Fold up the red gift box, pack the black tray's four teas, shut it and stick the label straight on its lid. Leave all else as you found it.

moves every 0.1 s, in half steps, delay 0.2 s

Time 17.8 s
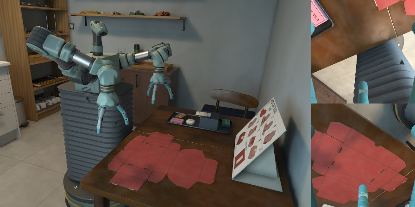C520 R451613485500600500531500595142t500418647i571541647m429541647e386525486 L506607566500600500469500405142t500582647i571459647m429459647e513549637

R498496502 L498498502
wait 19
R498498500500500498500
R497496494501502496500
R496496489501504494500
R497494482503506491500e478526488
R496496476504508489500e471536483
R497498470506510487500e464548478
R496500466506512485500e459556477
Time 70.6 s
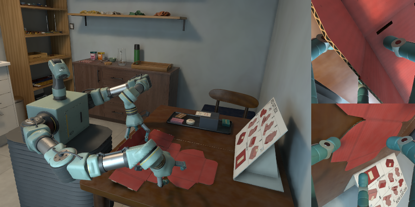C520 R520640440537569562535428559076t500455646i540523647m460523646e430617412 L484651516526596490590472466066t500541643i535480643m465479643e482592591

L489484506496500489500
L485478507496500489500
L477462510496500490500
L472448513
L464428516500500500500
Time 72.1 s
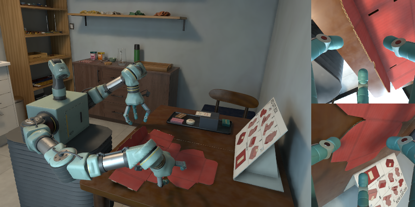C520 R520640440537569562535428560076t500455646i540523647m460523646e430617412 L481622516513599496595486473066t500541643i535480643m465479643e474574586

L560528459502458510500
L545546468501456506500
L536554472500458502500
L525546481498466500500
L512528490
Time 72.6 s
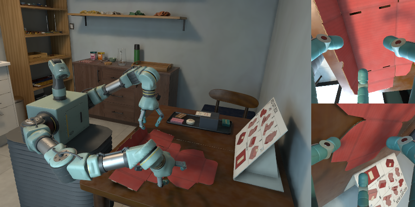C520 R520641440537569562535428559076t500455646i540523647m460523646e430617412 L496623505500600501600500501066t500541643i535480643m465479643e475577571

hold
hold
hold
hold
L497526496
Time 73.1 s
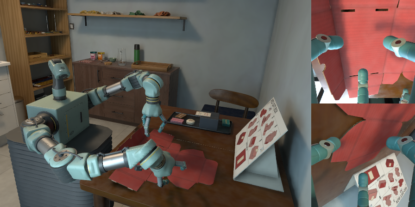C520 R520640440537569562535428560076t500455646i540523647m460523646e430617412 L499630502500600500599500516066t500541643i535480643m465479643e477581568

L494556491
L491584485
L491592485e527568489
L492584487e525566490
L493572493500502500500
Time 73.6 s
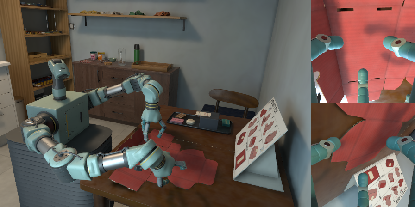C520 R520640440537569562535428559076t500455646i540523647m460523646e430617412 L499638500500600500599500516066t500541643i535480643m465479643e479585568

L495558497
L498550500
L498544500
L498540502
L498528502
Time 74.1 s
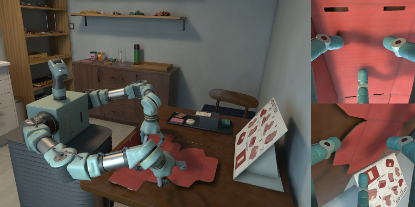C520 R520640440537569562535428560076t500455646i540523647m460523646e430617412 L498652499500600500599500515066t500541643i535480643m465479643e482595568

L498522502
Lm500500501
hold
hold
Li500499502
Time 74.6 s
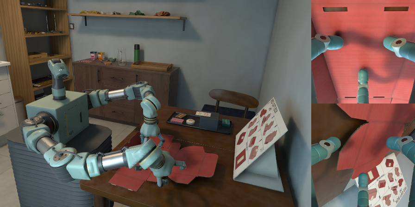C520 R520640440537569562535428560076t500455646i540523647m460523646e430617412 L498654499500600500599500515066t500541643i535480642m465480642e483598568

R502500502
R513512502 Lm500500502
R523526502502502500500
R530530511 Lt500499501
R530524523 Li501499502
R529512540502500498500 L498522502502500500500
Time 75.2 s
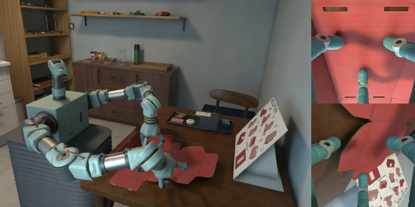C520 R522643440537569562535427559076t500455646i540523647m460523646e432618413 L498654499500600500599500515066t500541643i535480642m465480643e483598568

R526504554504500497500 Li501499503m499500502
R519496566
R515490573504500497500
R507484576504500497500 Li501498502
R499480575505498495500
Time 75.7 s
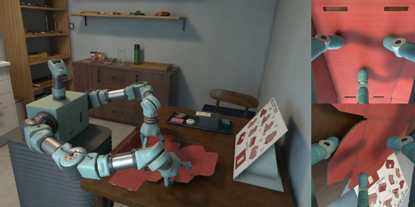C520 R527645448538567563535426558076t500454646i540523647m460523646e436620418 L498654499500600500599500515066t500541643i535480643m465480643e483597567

R483472564502490486500t500500501
R466464549496482476500e475502472
R457466532489476469500 Lm498499502
R455472524486474468500t500502500 Lt500499500i501497502
R457478522484474468500
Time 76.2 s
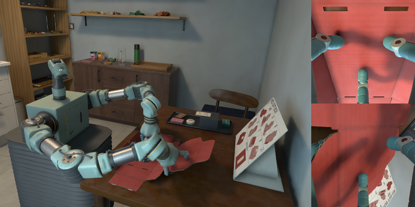C520 R525641460540564566525423559077t500452647i540523647m460523646e435622416 L498654499500600500599500515066t500541643i535480643m465480643e483597567

R459482519484476468500t500503500
R458486517482476469500
R458490517480478469500
R460494517480480469500
R460496517478480469500t500503499
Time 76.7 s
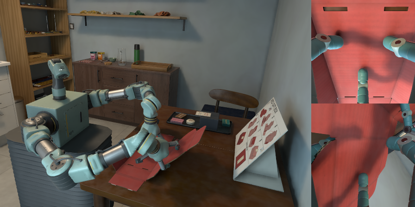C520 R518637463542562566500427568077t500453647i540523647m460523646e428623410 L498654499500600500599500515066t500541643i535480643m465480643e483597568

R460498517478482469500 Lm497499501
R462502515478484469500 Li501497502
R462504515480484469500 Lt500499499
R464506512480484469500
R466508512479484471500
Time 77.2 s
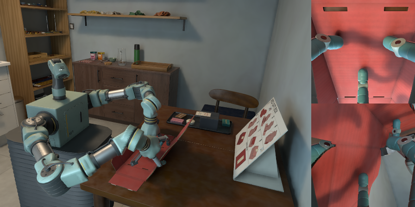C520 R510637467547561563474441577076t500454646i540523647m460523646e422626405 L498654499500600500599500515066t500541643i535480643m465479643e483597567

R469510511477484472500t500501500 Li502496502m497499502
R471510511475484472500
R471512511475486472500
R473512509475486472500
R475512508475488474500
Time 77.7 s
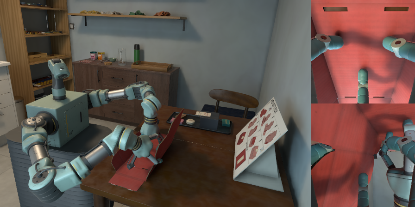C520 R504638468553560560454461580076t500454646i540523647m460523646e417630402 L498654499499600500599501515065t500540642i535480643m465480643e483597567

R477512508477490473500t500502501
R479514508477490473500t500501500 Lt500500501i502496503
R483520507475490474500t500505500i494497500m506496500
R487526506474488476500t500511498i487492497m513492498e487514494 Li502495503
R493530505477492482500t500518497i479488495m520488495 Lm497498503
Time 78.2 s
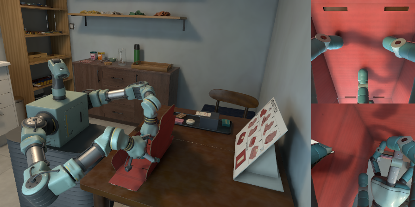C520 R500640469560559555443483580077t500453647i540523647m460523646e413633400 L498654499500600500599500515065t500540643i535480643m465480643e483598567

R495536505484494489500t500501500i503502500m497502500
R497536507t500496501 Lm496498503
R499536504t500492502
R500526500t500496501 Lm496498502
hold
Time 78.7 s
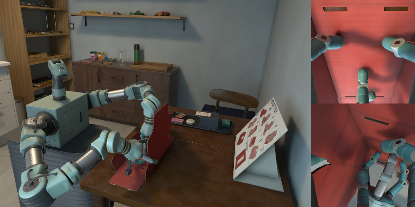C520 R498646470563558551438499578067t500456646i535520646m465520646e410636399 L498654499500600500599500515065t500540643i535480643m465480643e483598567

Ri507501501
R502514502t500502500i509502501
Ri511502502 Lt500500499i503495502
Rt500503500i512502502 Li503494502
Rt500504500i514502502 L499516504500500500500t500502501i504494503m495497503
R502516502i515502501 L502486514490500504500
Rt500504499i516502501 L507450527481500507500i505493504m494497503
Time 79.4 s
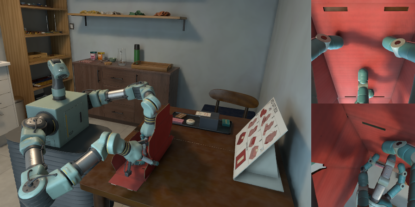C520 R498647470563559551437499578070t500453647i532521646m462522646e410636399 L498654499500600500599500515065t500540643i535480643m465480643e483598567

Rt500504499i517502501 L517424552469498509500
Rt500504499i519502501 L530406578460498513500i501500500m501501499
Ri520502501 L540414605454500516500i498504498m503502498
Ri521502501 L551430619452500518500i497505497m504502498
Ri523502501 L562454615452500518500
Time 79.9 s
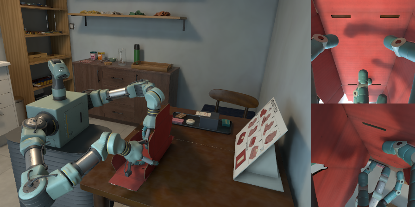C520 R498647470562559551437499578069t500455646i532522646m462522646e410636399 L500645504495599487599507515075t500542644i539474647m460477646e484597579

Rt500503500i524502501 L572478601452500518500i499502499
Ri525503501 L583508571452498516500
Ri526503500 L590530537456494516500
Ri527503500 L565538487466490512500
Ri528504500 L523534447479484508500
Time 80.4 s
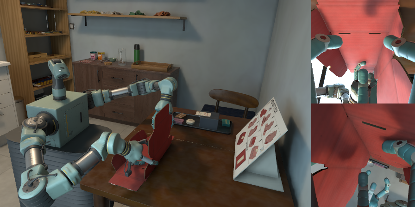C520 R498647470562559551437499578069t500455646i533521646m462522646e410636399 L510636522484590459597522510068t500542644i536479644m463479644e483604604

Ri529504500 L465522437488478502500
Rt500503500i530504500 L422510446496470501500
Ri531504499 L404502450498464498500
Ri532504499 L408498437498462500500
Ri532505499 L429498417498466500500
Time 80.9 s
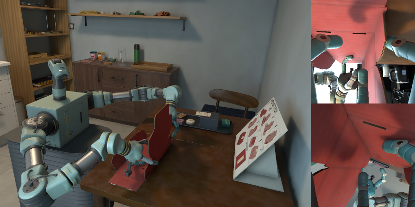C520 R498647470563559551437498578069t500456647i533521646m462522646e410636399 L515642517484579441594530516068t500542644i536479644m463479644e485615606

Ri533506499 L455498406498472500500t500498500
Ri533506498 L477498404498478500500
Rt500502500i534506498 L491498414500482500500t500497500
Ri535507498 L496496452
L494496501
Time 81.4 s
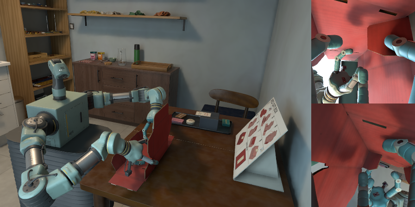C520 R498646470563558551437499578069t500456647i535521646m462522646e410636399 L503642502498579439588530536069t500543644i536479644m463479644e486616602

R500522500i536507497 L494492550
Ri537507497 L494488584
L490476609498504500500t500501500
Ri538508497 L480464621498506500500
Ri539508496 L468462611500508502500
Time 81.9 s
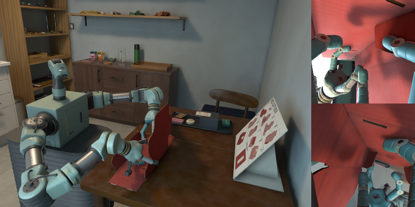C520 R498646470563558552437498578070t500456647i535521646m462522646e410636399 L502641502501579439586530541067t500540644i536479644m463479644e485616603

Rt500502499 L457468591t500501500
R500522500496500499500i540509496 L451476569
Ri540509496 L444480562500500500500
Rt500501500i541509496 L426488565500496500500
Ri541509495 L404496569500492500500
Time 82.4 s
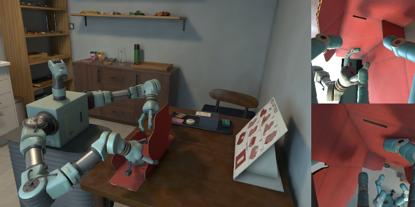C520 R498646470563558552437499578070t500456646i536521646m462522646e410636399 L496635522499579439587531538068t500542644i536479644m463479644e480614620

Ri542509495 L383514563500486500500
L376530544500480500500
L406542506500474502500
Ri542510495 L450542470500470502500
L500532451500470502500
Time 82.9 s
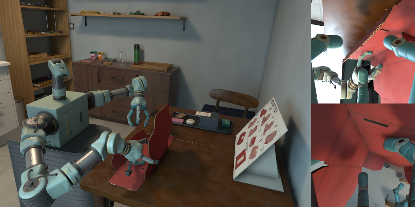C520 R498646470563558552437499578071t500455646i536521646m462522646e410636399 L478636534504579438585530543068t500542644i536479644m463479644e472615635

L534518450500474502500
L553506456500478500500
Ri542510494 L566502456500478500500
L578500444500474498500
L585498427500468500500
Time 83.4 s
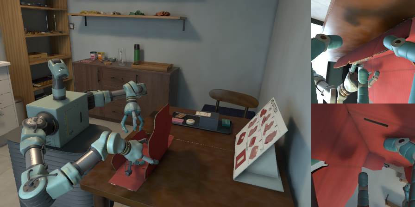C520 R498646470563558552437499578071t500455646i537521646m462522646e410636399 L475642528513579440576531557068t500542644i536479644m463479644e476616628

Ri542511494 L565498408500462500500
L535498397500458500500
L499498399500456498500
Rt500502500 L472498409500456498500
Ri542511494 L457496426500458498500
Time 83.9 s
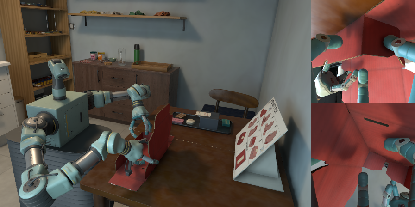C520 R499646470563558552437499578072t500455646i537521646m462522646e410636399 L490642513526579445561531573068t500542644i536479644m463479644e483614612

L454498447500464498500
L475496474500484498500
L503496504498506500500t500498500i498499500e498502514
Ri543511494 L528496536498526500500
L543496562500538500500i497498500
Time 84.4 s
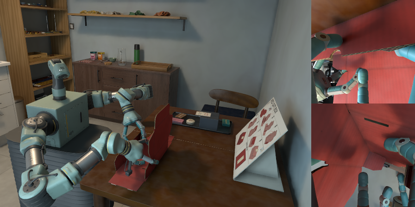C520 R499646470563558552437499578071t500455647i537521646m462522646e410636399 L484642500540579454541530586070t500543644i538480644m463479644e486607591

L545496588500546500500i496500500
L545496606500548500500i496501500
L544498624498550500500i496502500
L545500630500550500500t500497496i498502500m504502495
Ri543511493 L546504616511548502500t500493493i500502500m510506489
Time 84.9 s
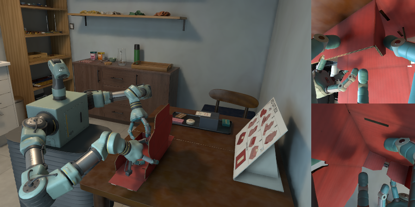C520 R499646470563558552437499578072t500455647i537521646m462522646e410636399 L491641511528579446560530574069t500541644i537477644m463479644e483613610

L546510590521542503500t500490489m509505489
L544516568532536507500t500490496i492506496m505503500
L546518555536526510500t500502501i498502496m500500497
L544516545537508514500t500503500i492505488m500500498
L541512536533490517500i499500495
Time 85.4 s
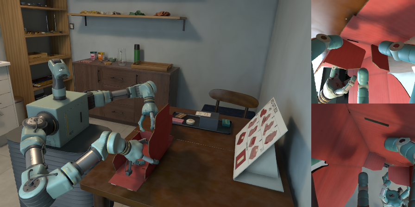C520 R499646470563558552437499578072t500455647i537522646m462522646e410636399 L500643532509584446579527555053t500531635i535480644m473484634e476616627

Rt500502501 L534508523529474517500t500499496i498501494
L529506515527464518500t500498497i498501497
L526506510525458516500t500496499i497502499m504502499
Rt500503500 L526504510523456516500t500492499i489506495m511507495
Ri542511494 L526504508523456516500t500499499i499500499m499500500
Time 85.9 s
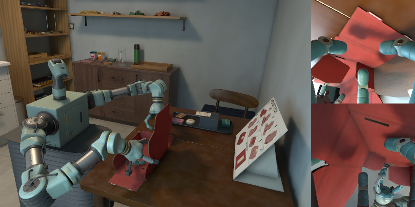C520 R499646470563558551437499578072t500455647i538522646m462522646e410636399 L507646539501594466573523564049t500533634i528484634m473484633e479609621

Rt500503499 L526504508523456516500t500501499m497498501
L526504508523458516500
Ri542510494 L524504508521460515500i503499501
L517502507516470511500
hold
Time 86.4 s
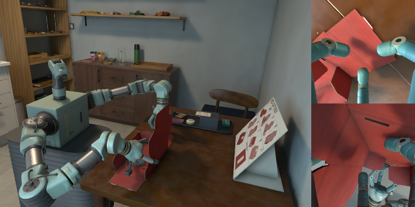C520 R499646470563558551437499578072t500456647i538522646m462522646e410636399 L512648541498598480551518584043t500530633i525485632m475486632e481604613

Rt500501499
L500500500
hold
Rt500501500
Ri541510494
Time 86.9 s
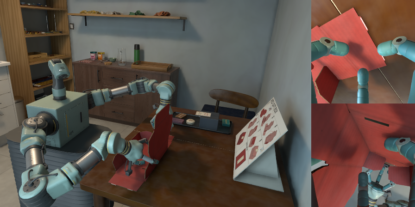C520 R499646470563558552437499578071t500456646i538521646m462522646e410636399 L515648543495599488536513592046t500531633i527485633m473485632e482602609

hold
Rt500501500 L500498498
L499500496
hold
Ri541510495
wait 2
L495520497502500498500
L495542495506500497500
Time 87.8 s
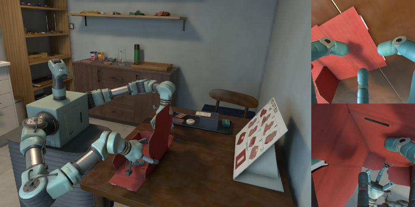C520 R499646470563558552437499578072t500456646i537521646m462522646e410636399 L515649542495599488536513592046t500531633i527485633m473485632e482602608

Ri540510495 L495550493
L497544492
Rt500501501 L494526491
L494512487
L493502483498500500500
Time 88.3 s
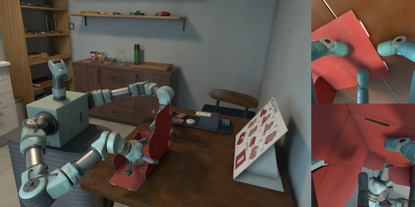C520 R499646470563558552437499578072t500456646i537522646m462522646e410636399 L514656541496599490536511593046t500531633i527485633m473485632e483606608

L493500483494500501500
L494496489487500504500
R498526498t500502499 L497494492479500508500
L497492496473502511500t500497500
Rt500503499 L498490498470502513500t500496500
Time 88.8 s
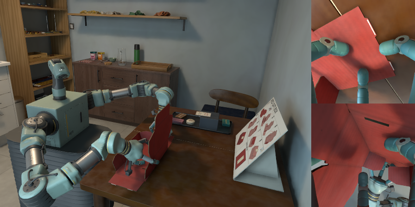C520 R499646470563558551437499578072t500455647i538522646m462522646e410636399 L514656539496599488536513593047t500534633i527485633m473485632e483607608

L498488500466502514500t500495500
L498484500462500515500t500494499
Ri539510496 L498480502458500515500t500493499
L498476500456500518500
L498470498458500515500t500492498
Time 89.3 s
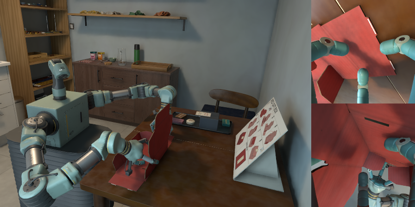C520 R499646470563558551437499578072t500456646i537521646m462522646e410636399 L514654539488594469534533588048t500535634i527485633m473484632e482612614

L497462492462500515500t500492497
L494454487468502512500t500491497
L490450477471502511500t500491497
L486452468477502510500t500492498
Rt500502500 L483456460481502507500t500494499
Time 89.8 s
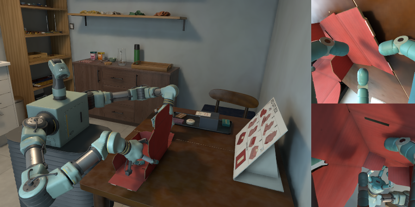C520 R498646470563558551437499578072t500456646i538521646m462522646e410636399 L514647539479581445529559576046t500532632i527485633m473484632e480619621

L482462452490500504500t500497501
L482472452500500500500t500500502
Ri538509496 L486494468506500497500t500502503
L494518487510500496500t500504503
L500540498513500496500t500505504
